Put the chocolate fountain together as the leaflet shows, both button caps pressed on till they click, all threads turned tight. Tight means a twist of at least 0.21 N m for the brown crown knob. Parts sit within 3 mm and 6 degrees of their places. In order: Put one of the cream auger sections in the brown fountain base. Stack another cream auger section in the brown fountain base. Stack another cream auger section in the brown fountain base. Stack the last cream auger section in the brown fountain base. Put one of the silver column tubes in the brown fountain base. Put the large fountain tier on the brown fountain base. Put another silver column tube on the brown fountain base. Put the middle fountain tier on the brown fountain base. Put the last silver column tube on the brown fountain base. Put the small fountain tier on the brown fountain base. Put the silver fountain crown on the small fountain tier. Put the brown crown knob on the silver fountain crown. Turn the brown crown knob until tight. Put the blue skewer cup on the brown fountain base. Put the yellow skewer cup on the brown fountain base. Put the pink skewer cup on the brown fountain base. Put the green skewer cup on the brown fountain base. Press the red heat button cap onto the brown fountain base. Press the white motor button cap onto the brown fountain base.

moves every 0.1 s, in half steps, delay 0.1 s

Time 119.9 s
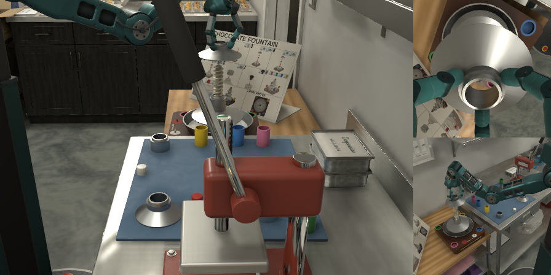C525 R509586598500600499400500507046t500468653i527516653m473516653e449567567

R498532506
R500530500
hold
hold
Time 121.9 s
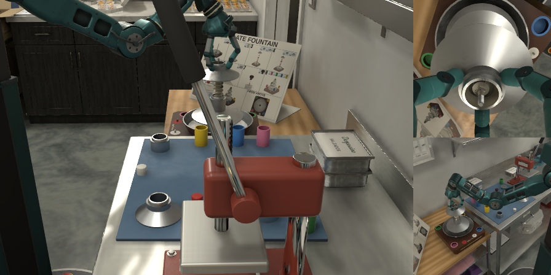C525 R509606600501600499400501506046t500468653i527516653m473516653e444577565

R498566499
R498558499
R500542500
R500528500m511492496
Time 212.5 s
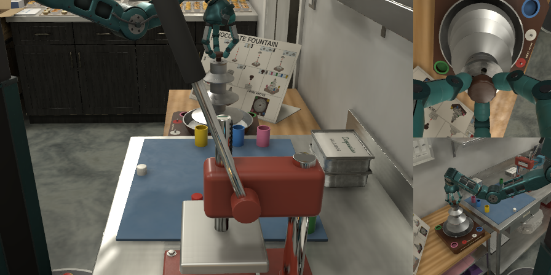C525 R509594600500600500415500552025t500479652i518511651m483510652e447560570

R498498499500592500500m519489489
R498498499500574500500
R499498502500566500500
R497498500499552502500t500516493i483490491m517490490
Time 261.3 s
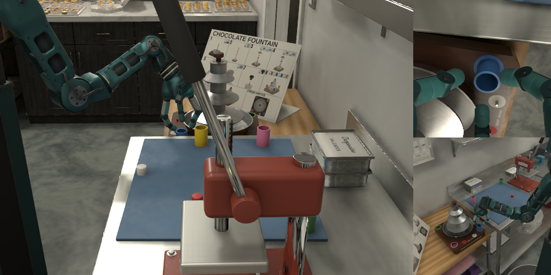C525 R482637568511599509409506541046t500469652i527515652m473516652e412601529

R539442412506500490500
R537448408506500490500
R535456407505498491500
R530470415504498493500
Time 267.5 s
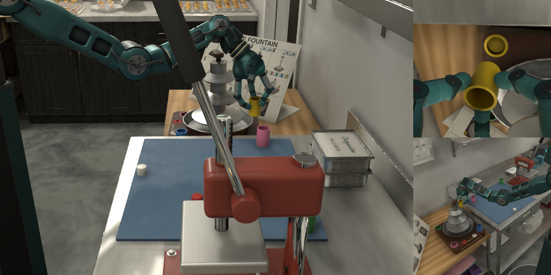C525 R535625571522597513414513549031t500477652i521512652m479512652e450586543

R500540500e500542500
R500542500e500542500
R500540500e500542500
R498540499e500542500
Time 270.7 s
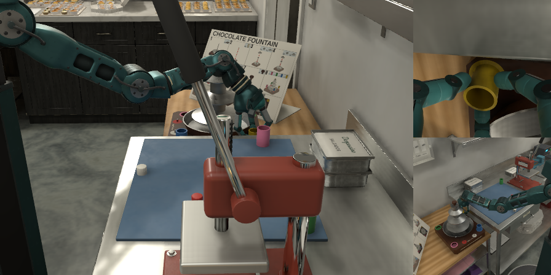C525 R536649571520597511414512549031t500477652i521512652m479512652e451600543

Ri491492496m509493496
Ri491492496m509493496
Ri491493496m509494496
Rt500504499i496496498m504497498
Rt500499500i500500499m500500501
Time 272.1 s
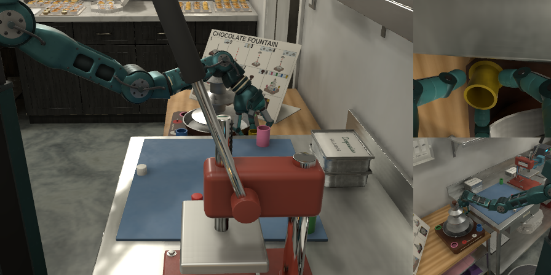C525 R536647571520597511414512549044t500470652i526515652m474515652e451599543

R502446491
R504442477499502502500
R509438452499504504500
R510438430498506506500
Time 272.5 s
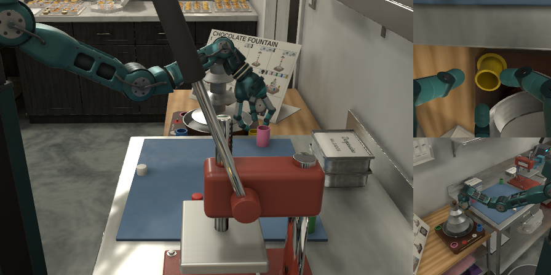C525 R537637568519598511414512550045t500469652i527516652m473515652e452598542

R510442414498506506500
R507450409496506507500
R503456408496506507500
R500466413496504507500
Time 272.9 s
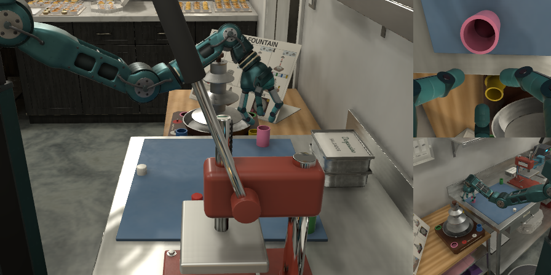C525 R538626550516598508416509554045t500469652i527516652m473515652e457596536

R499484431498504506500
R498498453
R497502479
R500502494499500502500
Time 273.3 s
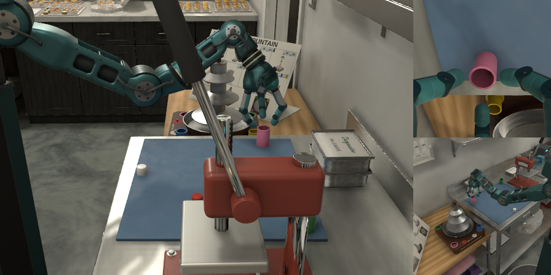C525 R538623537513599507417507556045t500469652i527516652m473515652e459596529

hold
hold
R502510504
R502520504
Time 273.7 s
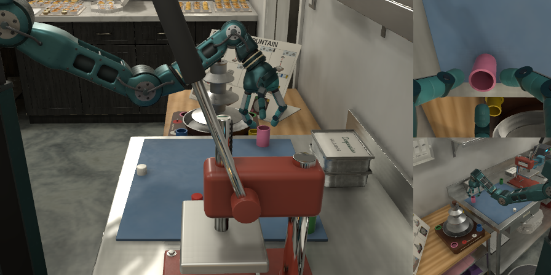C525 R538623537512599506417507555045t500469652i527516652m473515652e459596528

R502532504
R500534503
R499530502
R500522500
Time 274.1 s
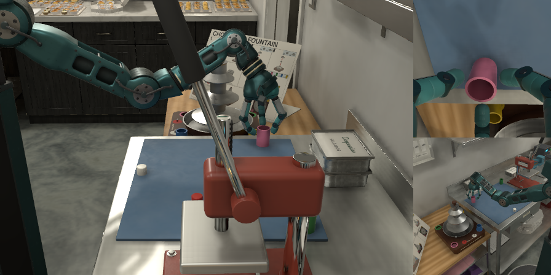C525 R538629538512599506417506555045t500469652i527516652m473515652e458598529

hold
hold
hold
Rt500505500i496498500m504498500
hold
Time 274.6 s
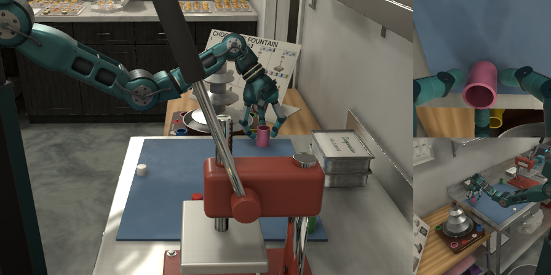C525 R538631538512599506417507555045t500469652i527516652m473515652e457599528

Rt500505500i496498500m504498500
Rt500505500i496498500m504498500
Rt500505500i496498500m504498500
Rt500505500i496498500m504498500
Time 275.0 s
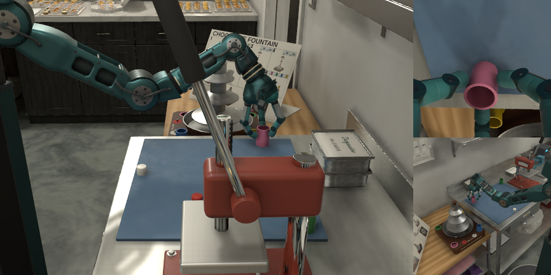C525 R538631538512599506417507555034t500476652i522513652m478513652e457599528

Rt500501500i499500500m501499500
Rt500504498i495497498m505497498
Rt500507497i491495496m509495496
Rt500509496i489493495m512493495
R498494499
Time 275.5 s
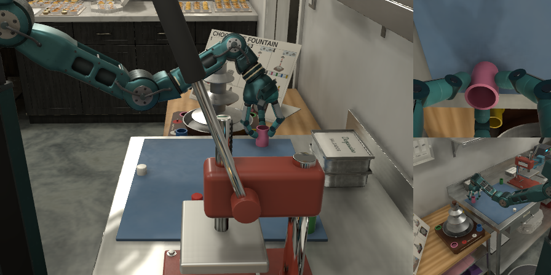C525 R538631538512599506417507555031t500477652i521512652m479512652e457599528

R497478500m511494495
R483468504
R461468509
R435474518501498498500
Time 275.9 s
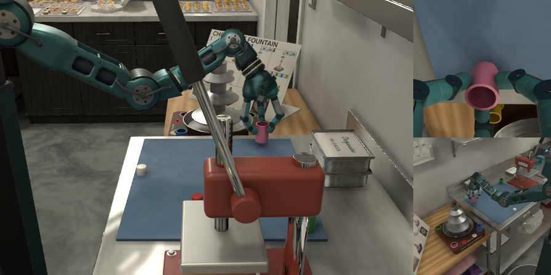C525 R536627538512599506417507555030t500477652i521512652m480512652e456600529

R414476526503494497500
R401480536504492495500
R398484542504490495500
R402486550504490495500
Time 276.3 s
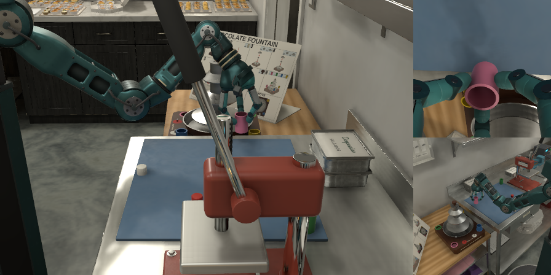C525 R518622544516598509415509552030t500477652i521512652m480512652e446611532

R405488555504488495500
R410490562504488495500
R416492567504488498500
R422494575504488498500
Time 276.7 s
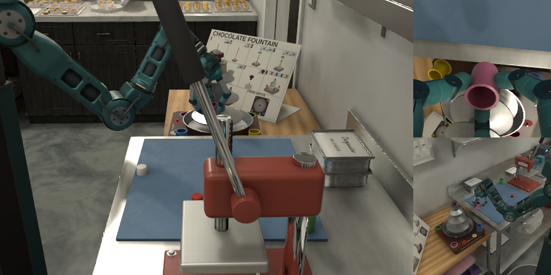C525 R501620554519597513412511546030t500478652i521512652m480512652e438617536

R427496582501486498500
R434498589500486500500
R443500594499486502500
R452504599497488503500
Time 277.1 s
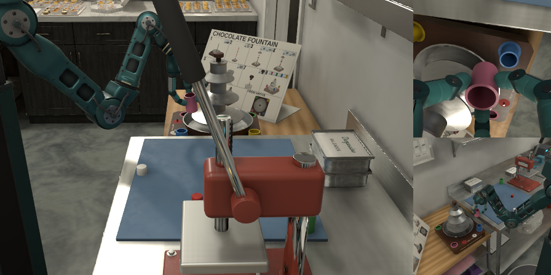C525 R486619571519597516408512538030t500477652i521512652m480512652e429619544

R462508602497488503500
R473510606496486505500
R483514606496486505500
R493518607496488505500
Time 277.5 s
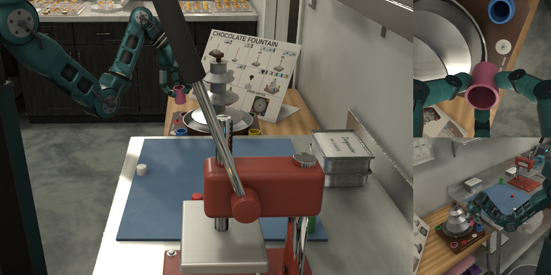C525 R478620592516598514405511529030t500477652i521512652m480512652e424615555

R502524605495488506500
R509530603495488506500
R518540599498490506500
R521552584499494504500
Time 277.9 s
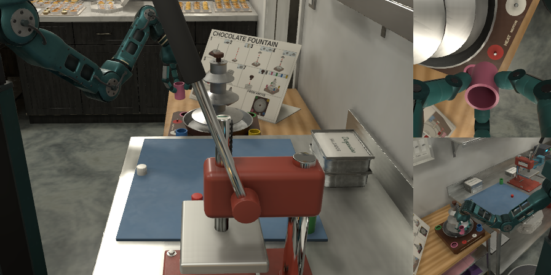C525 R477626617510599510402507519030t500478652i521512652m480512652e425603568

R519562561
R513562537
R508554515
R504538501
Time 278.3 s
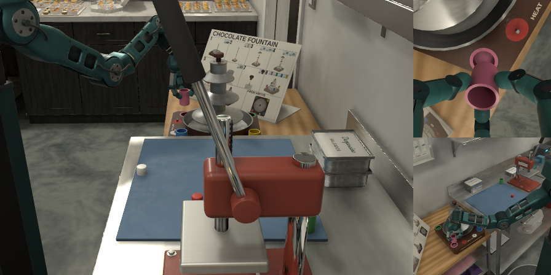C525 R481639628508599510402506517030t500478652i521512652m480512652e425599571

R503520497
hold
hold
hold
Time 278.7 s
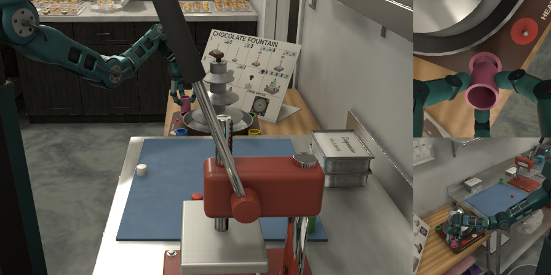C525 R481642628508599510402506518030t500478652i521512652m480512652e425600570

R501502498499500502500
R504506498
R503512500499500502500
R502518501
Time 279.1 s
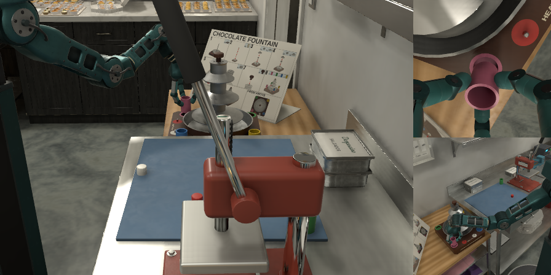C525 R481643628507599510402506518030t500478652i521512652m480512652e426599570

R500520500
R500518500
R498518499
R500516500
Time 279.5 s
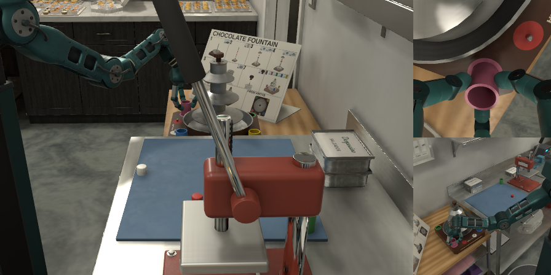C525 R481647628507599509402505518030t500477652i521512652m480512652e426600570

R500512500
hold
hold
Rt500506498i492495497m508496497
Rt500502499i497498499m503498499
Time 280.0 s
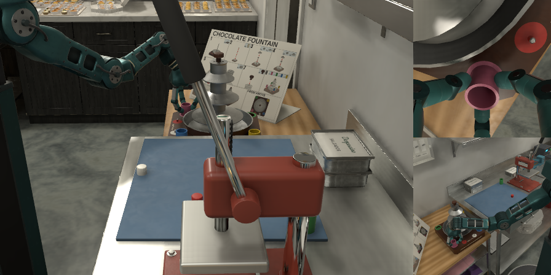C525 R481649628507599509402505518030t500477652i521512652m479512652e425600570

Rt500499500i501500500m499500500
Rt500499500i501501500m499501500
Rt500498500i502501500m498501500
Rt500498500i502501500m498501500
Rt500495500i504502500m496502500
hold
Rt500496500
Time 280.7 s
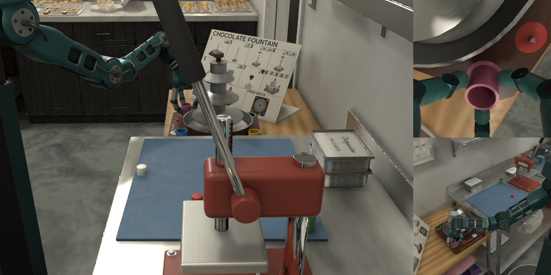C525 R481649628507599510402505518039t500472652i525514653m476514653e425600570

hold
R500488500t500498500i501501500m499501500
R500468500
R497456497
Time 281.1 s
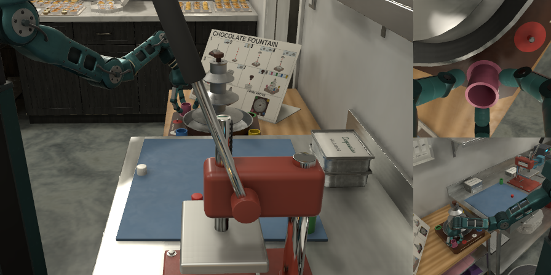C525 R481648628507599510402505517044t500469652i526515653m474515653e425600570

R491458495
R480464477
R465468452
R463472426
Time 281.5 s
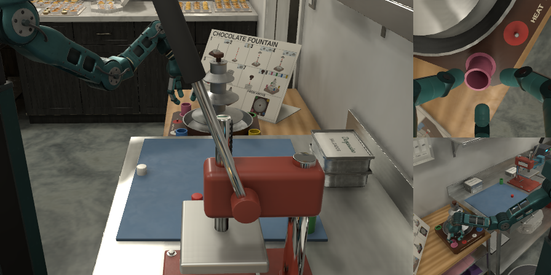C525 R479639625507599510402506518046t500469652i527516653m473515653e425601570

R474476404
R493482391499504502500
R507486387498510499500
R520488388498516499500
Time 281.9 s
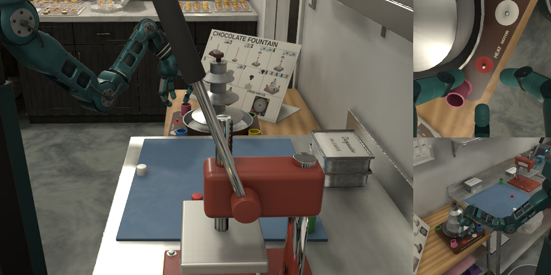C525 R474634606508599510402506519046t500469652i527516653m473515653e421613559

R527488389497518497500
R533490391498518496500
R537490392498520496500
R540490395500520497500
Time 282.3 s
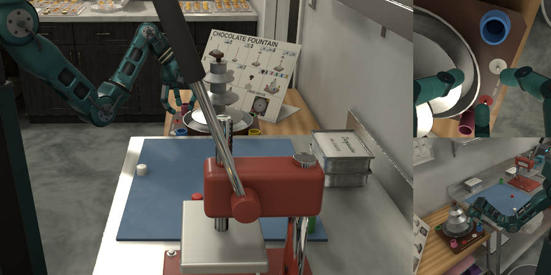C525 R480632583512599509405508531046t500469652i527516653m473515653e423620548

R542492396500520497500
R545492396500520494500
R546492397500522494500
R549492400501522496500
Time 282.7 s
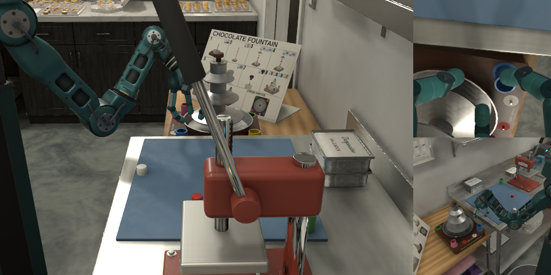C525 R489630561516598508411511545046t500469652i527516653m473515653e426622539

R549494400501520496500
R551494401501520496500
R551494401501520496500
R551492401500520497500
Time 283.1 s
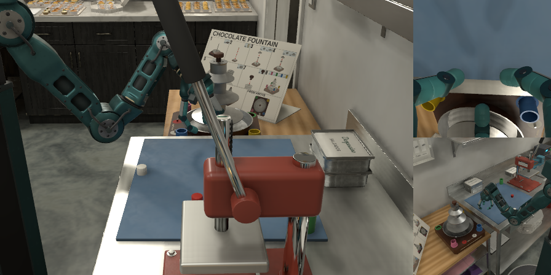C525 R501629538520598506420512559046t500469652i527516653m473515653e433622528

R552492400500520497500
R552494402501520496500
R553494401501520496500
R551494401501518496500
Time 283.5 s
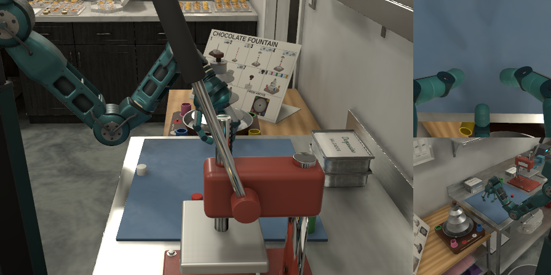C525 R512627517522597504430513570046t500469652i527516653m473515653e440619519

R552494402500518497500
R552494402500518497500
R553494401501518498500
R552494400503516497500
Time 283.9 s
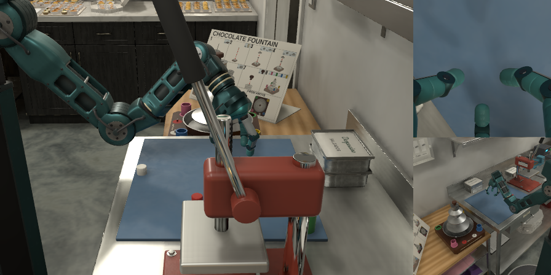C525 R523626496524597502440513579046t500469652i527516653m473515653e447614509

R551494401501516496500
R549494400500516497500
R551494401501514498500
R549492400501514498500
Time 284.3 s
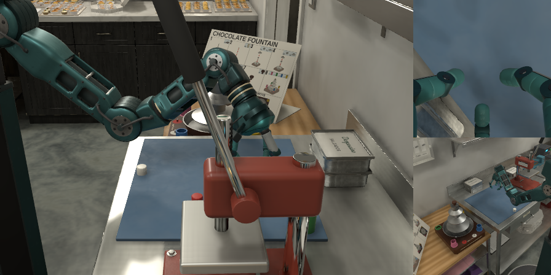C525 R532625477525597501448513584046t500469652i527516653m473515653e452608502

R548494401500514497500
R546494400498512499500
R546494400498508499500
R540492408498506499500
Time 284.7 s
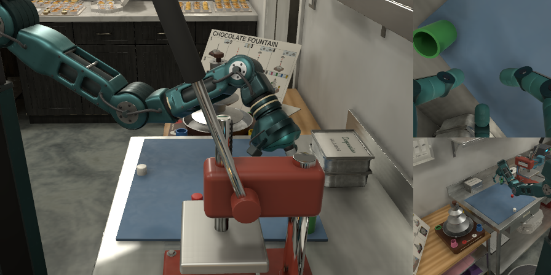C525 R543624454525597499456512589046t500469652i527516653m473515653e461591488

R531494427
R522496447500500497500
R515498468
R509498484
